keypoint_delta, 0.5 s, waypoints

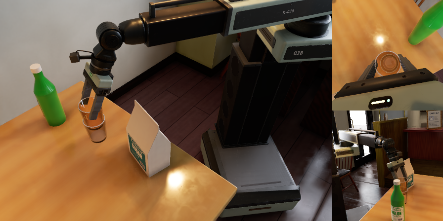R -252 617 636, -36 91 -22, -53 -1 85, 71. Camera 770, 0 70 71, 100 0 0

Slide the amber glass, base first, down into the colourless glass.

R501505500494500508504500492
